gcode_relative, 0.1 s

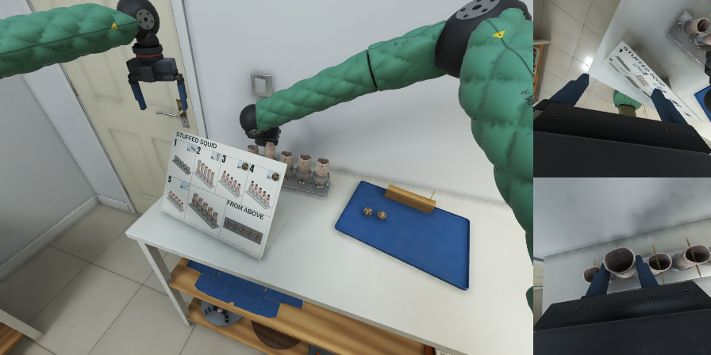R 938 -7 179, 64 -23 -73, -34 -94 0, 44. L 805 300 374, 0 0 -100, 0 -100 0, 110. Base. Camera 152 4 641, 77 0 -63, 0 -100 0

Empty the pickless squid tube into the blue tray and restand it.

T1 G91 G1 X-0.1 Y0.1 Z-5.7 A0.0 B0.0 C0.0 S34.3
T2 G91 G1 X0.1 Y0.4 Z-0.2
